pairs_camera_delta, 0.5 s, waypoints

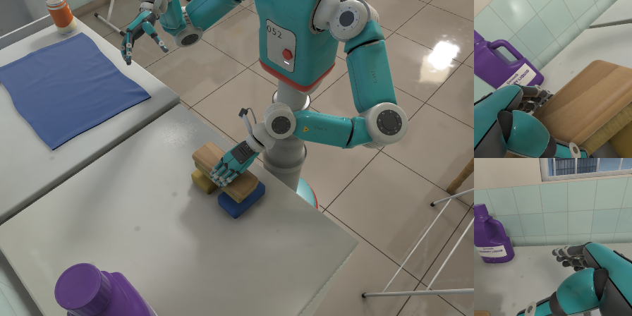R -185 -214 737, 36 93 -3, -90 34 -27, 63, tips 10 -8 81, 14 69 82, 3 70 83, -8 70 80, -19 69 68. L -26 26 770, -32 51 80, 70 -43 56, 56, tips 10 4 82, 14 -62 82, 3 -61 83, -8 -61 80, -18 -70 67. Camera 729, -2 -59 -81

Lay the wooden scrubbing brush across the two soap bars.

R: position x=+0 y=+0 z=+0 | L: position x=+4 y=-3 z=+15 rotation rx=+0.2 ry=+0.1 rz=+0.1 grip=-15 thumb thumb_x=+1 thumb_y=-44 thumb_z=-6 index index_x=-1 index_y=+26 index_z=-4 middle middle_x=+0 middle_y=+15 middle_z=-3 ring ring_x=+1 ring_y=+8 ring_z=+0 little little_x=+0 little_y=+2 little_z=+1
